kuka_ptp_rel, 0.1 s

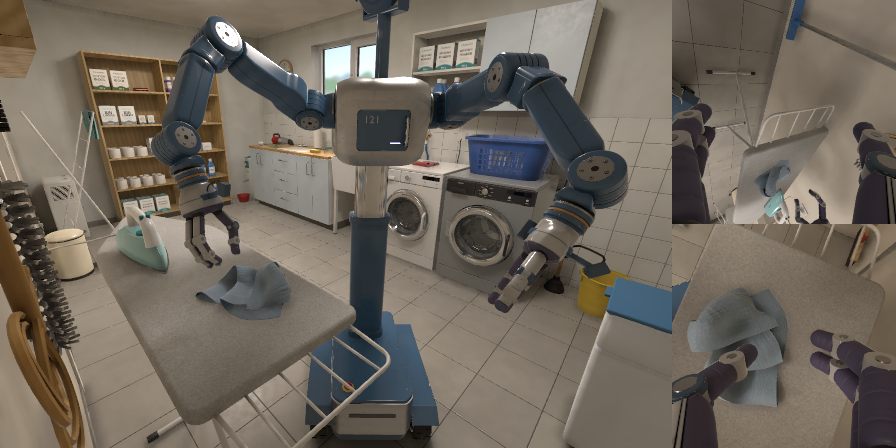R joints 135 41 90 -4 -37 -8, 577 -371 1021, 21 36 -91, 93 -35 7, 49, tips 0 -34 146, 12 32 147, -12 33 147. L joints 108 4 54 46 -52 110, 729 128 1011, 20 -57 -79, 75 -43 50, 126, tips 0 75 145, 12 -74 147, -12 -74 147. Torso joints 838. Camera 1152 -136 1296, -94 -1 -34, -1 100 0

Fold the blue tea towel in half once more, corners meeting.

R: PTP_REL {A1 -0.11, A2 0.30, A3 -0.49, A4 -2.63, A5 -1.65, A6 0.98}
R: GRIP(49.2)
